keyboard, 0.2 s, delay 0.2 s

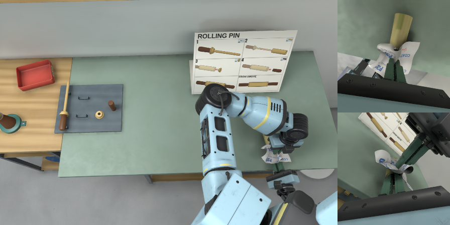R 449 1058 220, -8 18 98, 59 -79 19, 7. L 447 1028 238, 3 98 -18, 100 -1 8, 3. Base. Camera 1097, 0 93 37, 100 0 0

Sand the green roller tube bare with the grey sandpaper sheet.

R> a1 l1 z15 L> a2 f7 w40 z3
